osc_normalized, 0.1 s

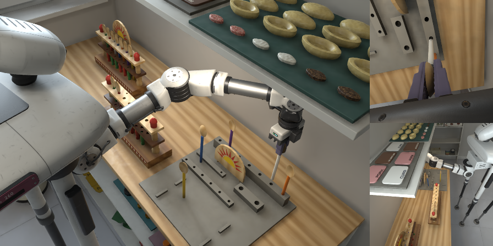R 720 -419 241, 0 -1 -100, 98 -20 0, 9. Base. Camera -81 -675 1101, 55 47 -69, 65 -76 0

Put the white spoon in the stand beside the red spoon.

[-0.025, 0.052, 0.075, 0.000, 0.000, 0.000, 0.99, 0.000, 0.000, 0.000]
